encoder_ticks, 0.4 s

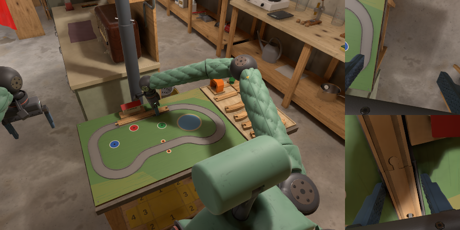R joints 112 19 -123 82 109 -76 145, 884 -61 30, 1 -17 -99, 100 0 0, 53. L joints 139 70 -110 107 113 -110 39, 618 485 362, 0 0 -100, -1 100 0, 110. Torso joints 446. Base. Camera -121 265 965, 67 -29 -68, -41 -91 -2
3318,2259,645,2987,3288,1186,3697,53,3626,2847,799,3265,3334,795,2486,110,446,0,0,2048

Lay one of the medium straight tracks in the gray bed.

3331,2265,651,2992,3292,1175,3690,54,3627,2848,800,3265,3334,794,2487,110,446,0,0,2048
